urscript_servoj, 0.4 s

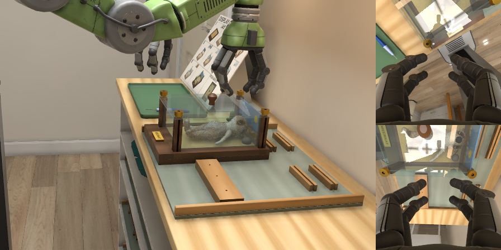R joints -18 -9 60 66 102 165 118, 475 -84 191, -1 -5 -100, 100 6 -1, 40, tips 18 -28 146, 18 28 147, -18 28 146, -18 -29 147. L joints -28 -61 92 82 113 156 -162, 304 83 204, -5 3 -100, -54 -84 0, 39, tips 18 28 147, 18 -27 146, -18 -28 146, -18 28 146. Torso joints 843. Base. Camera 108 -1015 455, 25 91 -34, 97 -24 7
servoj([-0.3085, -0.1595, 1.0524, 1.1513, 1.7781, 2.8773, 2.0537]) # right
rq_move(173) # right
set_thumb([0.018, -0.028, 0.146]) # right
set_index([0.018, 0.028, 0.147]) # right
set_middle([-0.018, 0.028, 0.146]) # right
set_ring([-0.018, -0.029, 0.147]) # right
servoj([-0.4810, -1.0654, 1.5975, 1.4320, 1.9643, 2.7238, -2.8334]) # left
rq_move(175) # left
set_thumb([0.018, 0.028, 0.147]) # left
set_index([0.018, -0.027, 0.146]) # left
set_middle([-0.018, -0.028, 0.146]) # left
set_ring([-0.018, 0.028, 0.146]) # left
set_torso([0.843])
set_base([0.000, 0.000, 0.0000])

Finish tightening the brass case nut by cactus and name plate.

halt
